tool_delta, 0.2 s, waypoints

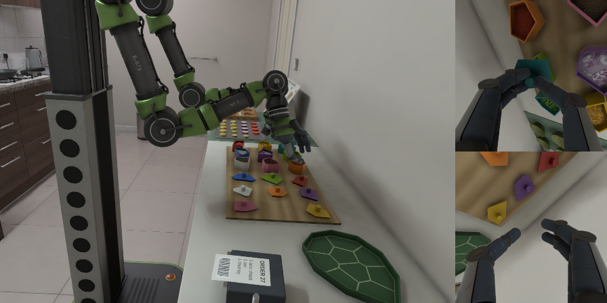R 255 330 901, 62 76 19, 37 -49 79, 31, tips 0 -25 145, 12 24 147, -12 24 147. L 279 396 1251, 54 84 -5, -76 52 38, 5, tips 0 12 144, 12 -10 146, -12 -10 146. Base. Camera 1353, 2 35 94, 100 -6 0

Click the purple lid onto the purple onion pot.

R516515566512530449499t500500500i500500499m500500499 L439511504486506532495t500492497i500507497m500507497 B500500500
